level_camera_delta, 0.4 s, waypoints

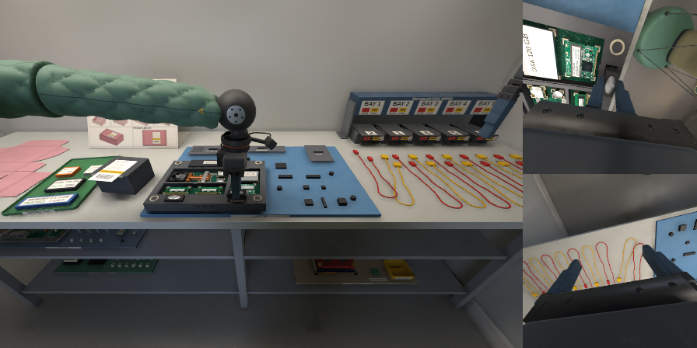R 509 153 377, 0 100 0, -100 0 0, 110. L -67 336 419, -6 99 -10, 0 -10 -100, 20. Head 0 33. Camera 1256, 0 56 83, 100 0 0

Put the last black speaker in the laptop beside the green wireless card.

R499499500500500500500 L499502500500500500480
